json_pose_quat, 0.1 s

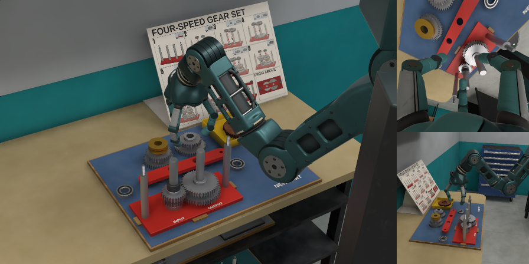R 369 370 184, 0 -1 -100, -81 -58 1, 70, tips 0 -44 152, 37 21 152, -37 22 152. Base. Camera -778 336 989, 82 0 -58, 2 -100 2
{"arm": {"position": [0.369, 0.370, 0.184], "rotation": [0.003, 0.889, -0.457, 0.001], "gripper": 0.070, "thumb": [0.000, -0.044, 0.152], "index": [0.037, 0.021, 0.152], "middle": [-0.037, 0.022, 0.152]}, "base": [0.000, 0.000, 0.000]}

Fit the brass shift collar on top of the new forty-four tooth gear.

{"arm": {"position": [0.405, 0.398, 0.160], "rotation": [0.002, 0.888, -0.460, 0.001], "gripper": 0.058, "thumb": [0.000, -0.037, 0.151], "index": [0.028, 0.016, 0.151], "middle": [-0.028, 0.016, 0.151]}}
